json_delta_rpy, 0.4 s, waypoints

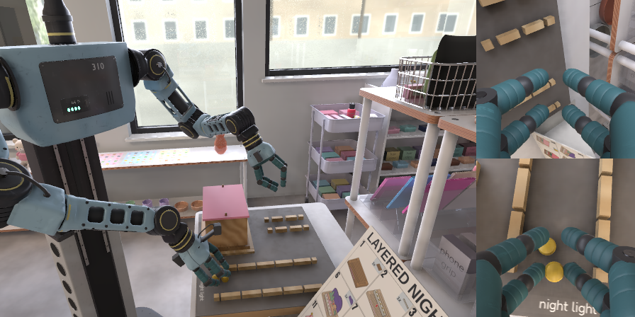R 494 37 61, 40 41 -82, 73 -69 0, 9, tips 19 -13 131, 19 13 131, -19 15 132, -19 -17 132. L 511 314 202, 55 10 -83, 73 41 54, 11, tips 19 13 131, 19 -14 131, -19 -14 131, -19 14 131. Base. Camera 884 -422 637, -53 75 -39, 82 57 -2

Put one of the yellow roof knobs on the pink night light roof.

{"right": {"position": {"x": -0.2, "y": 1.9, "z": 14.8}, "thumb": {"thumb_x": 0.0, "thumb_y": -0.2, "thumb_z": 0.1}, "index": {"index_x": 0.0, "index_y": 0.4, "index_z": 0.1}, "middle": {"middle_x": 0.0, "middle_y": -7.2, "middle_z": -3.0}, "ring": {"ring_x": 0.0, "ring_y": 8.6, "ring_z": -3.0}}, "left": {"position": {"x": 0.1, "y": 0.2, "z": -0.1}, "rotation": {"roll": -0.1, "pitch": 0.0, "yaw": 0.0}, "ring": {"ring_x": 0.0, "ring_y": -0.1, "ring_z": -0.1}}}
